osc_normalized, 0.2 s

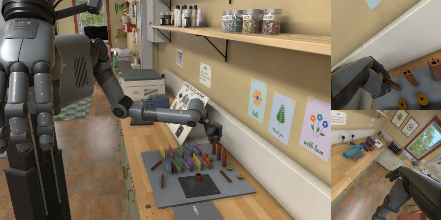R 479 -500 530, -1 0 -100, 50 -87 -1, 96, tips 17 -13 122, 29 106 123, 6 107 125, -18 107 121. L 572 460 80, 2 3 -100, -65 -76 -4, 3, tips 15 -32 123, 25 -58 125, 6 -44 70, -13 -40 62. Base. Camera 740 -762 660, -31 89 -32, 94 33 0

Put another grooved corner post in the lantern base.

[0.000, 0.000, 0.000, 0.000, 0.000, 0.000, -1.00, 0.000, 0.000, 0.000, 0.000, 0.000, 0.000, 0.000, 0.000, 0.000, 0.000, 0.000, 0.000, 0.000, 0.000, 0.000, 0.000, 0.000, 0.000, 1.00, 0.000, 0.000, 0.000, 0.000, 0.000, 0.000, 0.000, 0.000, -0.012, 0.000, 0.000, -0.007, 0.000, 0.000, 0.000]
